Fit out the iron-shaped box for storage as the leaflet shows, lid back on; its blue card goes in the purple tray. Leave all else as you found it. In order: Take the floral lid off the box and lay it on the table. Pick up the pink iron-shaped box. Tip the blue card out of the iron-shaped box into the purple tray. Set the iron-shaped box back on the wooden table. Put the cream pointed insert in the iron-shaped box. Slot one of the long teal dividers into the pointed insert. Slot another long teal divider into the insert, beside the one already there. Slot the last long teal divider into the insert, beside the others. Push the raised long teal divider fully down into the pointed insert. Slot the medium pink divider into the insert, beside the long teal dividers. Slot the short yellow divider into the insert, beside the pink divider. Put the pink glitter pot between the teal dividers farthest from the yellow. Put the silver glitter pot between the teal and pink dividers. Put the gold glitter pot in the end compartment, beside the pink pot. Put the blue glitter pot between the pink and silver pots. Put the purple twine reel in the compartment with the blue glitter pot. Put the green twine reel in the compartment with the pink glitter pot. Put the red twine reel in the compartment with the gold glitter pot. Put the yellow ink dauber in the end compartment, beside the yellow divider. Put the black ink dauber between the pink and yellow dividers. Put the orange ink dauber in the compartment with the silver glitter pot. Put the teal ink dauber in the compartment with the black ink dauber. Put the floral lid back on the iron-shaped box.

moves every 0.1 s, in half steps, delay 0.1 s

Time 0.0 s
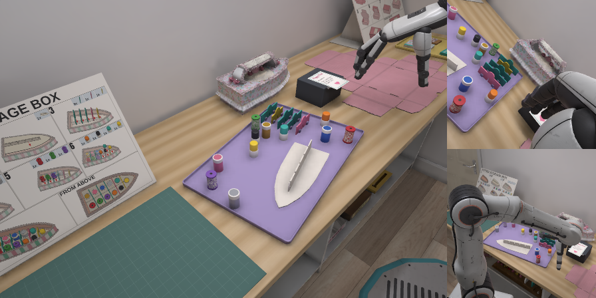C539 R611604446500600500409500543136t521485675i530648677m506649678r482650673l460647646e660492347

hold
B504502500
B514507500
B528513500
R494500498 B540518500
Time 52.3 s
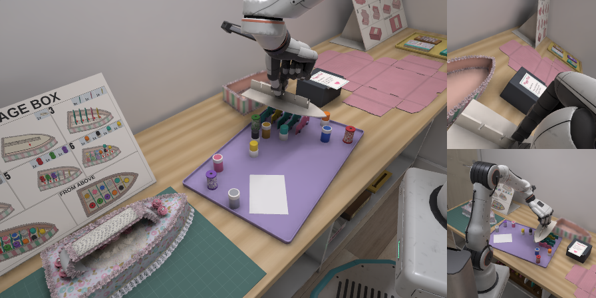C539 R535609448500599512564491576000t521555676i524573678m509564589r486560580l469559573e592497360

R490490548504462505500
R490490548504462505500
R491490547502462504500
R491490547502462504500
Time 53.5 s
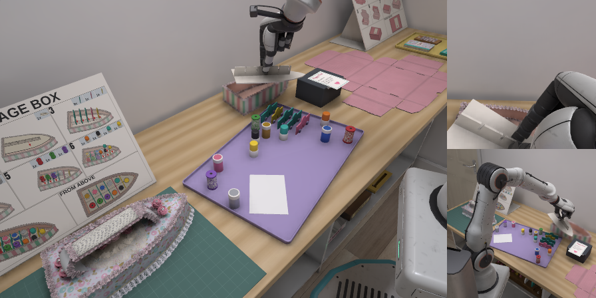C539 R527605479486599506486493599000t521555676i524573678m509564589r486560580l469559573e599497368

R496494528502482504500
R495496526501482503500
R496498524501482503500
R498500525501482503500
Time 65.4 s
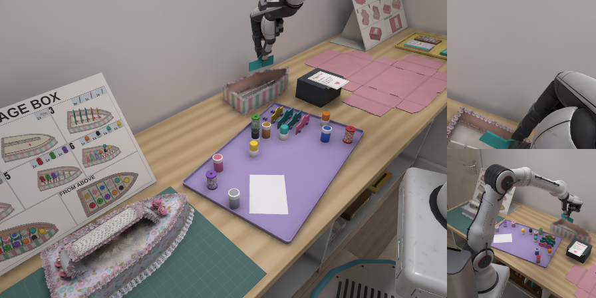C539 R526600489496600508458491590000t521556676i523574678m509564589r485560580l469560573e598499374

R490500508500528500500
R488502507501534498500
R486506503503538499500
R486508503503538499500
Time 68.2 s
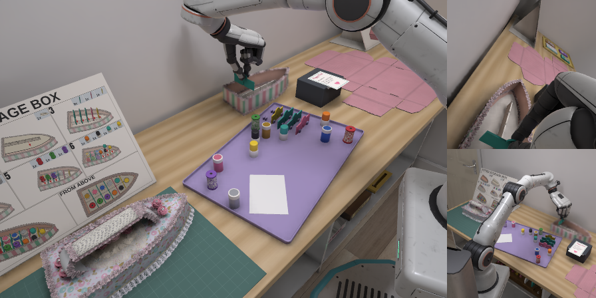C539 R511615486510599506583489555000t521556676i523574679m509564589r486561579l469560573e558536393

R501518498501502498500
R504526498
R502532497
R501532498
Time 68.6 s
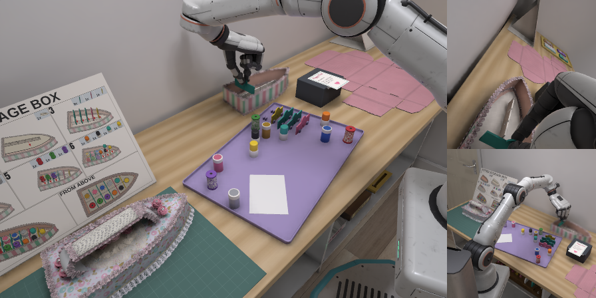C539 R512620486511599506583487554000t521556676i523574679m509564589r486561579l469560573e557539394

R501532498
R501530498
R502526497
R501516498
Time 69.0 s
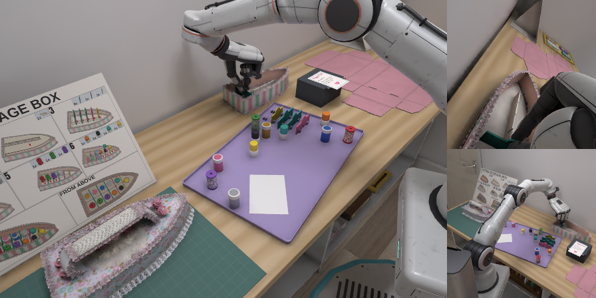C539 R512628486511599506583487554000t521556676i523574679m509564589r486561579l469560573e556541395

R501504498
hold
hold
hold
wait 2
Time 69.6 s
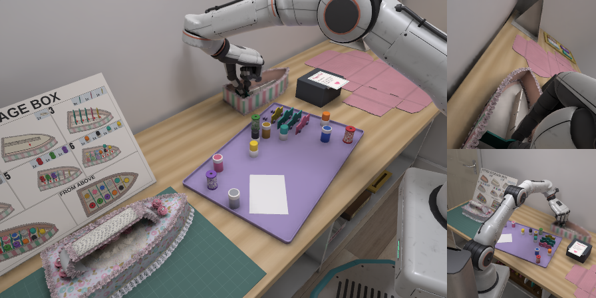C539 R512629486511599506583487554000t521556676i523574679m509564589r486561579l469560573e556542395

R503496499
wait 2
Rt503512496i502489496
Rt501506498i501495498
Rt499500500i500501500
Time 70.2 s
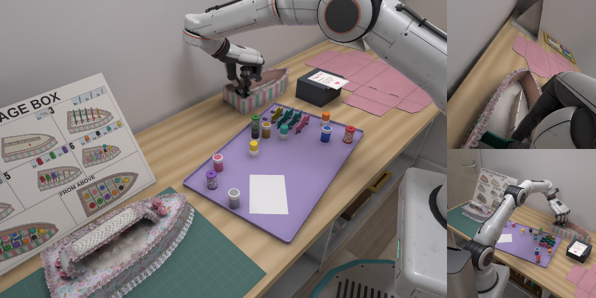C539 R512629486511599506583487554000t522556676i523574679m509564589r486561579l469560573e556541395

Rt500499500
Rt500498500i500501500
Rt501498500i500502500
Rt500497500i499503500
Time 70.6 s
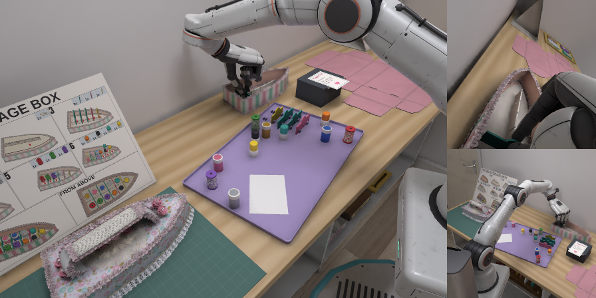C539 R512629486511599506583487554000t521554676i523576679m509564589r486561579l469560573e556541395

Rt500494500i499508500m500500503r500499502l500500503
Rt500496500m500498510r500497509l501497507
Rt500499500i499505500m500498507r500498507l502495507
Rm500498510l501497507
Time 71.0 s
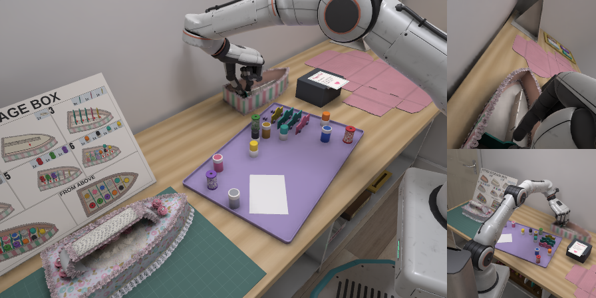C539 R512629486511599506583487554003t521549676i523582678m509564593r486559582l469559575e556541395

R501486498m500500508r500498505l500500502
R501468498l500500503
R512450489500504500500r500498504l501500503
R527444472500512500500m499500502r500500503l501500502
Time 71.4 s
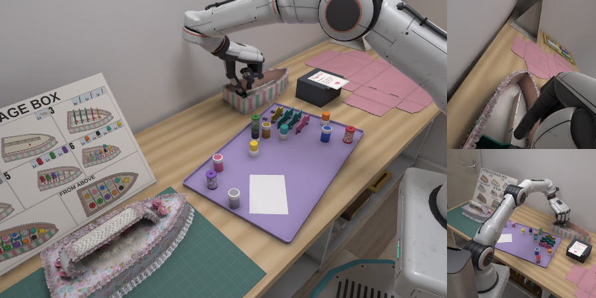C539 R512626486511599507583487554002t521550676i522584679m509562604r486556590l469556581e556540394

R545460453500520500500r500501502l501500502
R561488435500528500500r500501502
R571510427498534499500
R569518430497536501500
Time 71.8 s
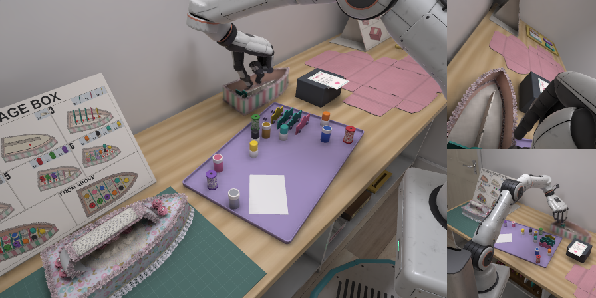C539 R521618477511599506590488542002t521550676i522584679m509562606r486557593l470556585e562529390

R562520438497538501500
R555514445497540498500
R544508455497538498500
R538506460497538498500
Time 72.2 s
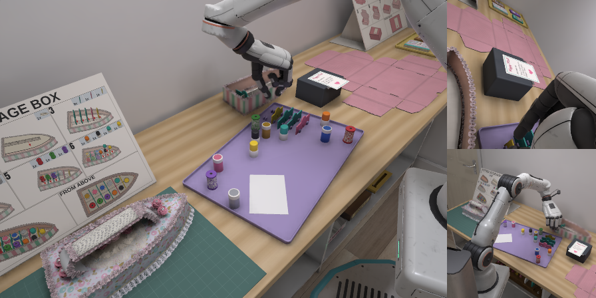C539 R534622463511599503598489516002t521550676i522584679m508562606r486557594l470556585e567522388

R531504467498536499500
R527502472497538501500
R524496478497538501500
R522494481498538499500
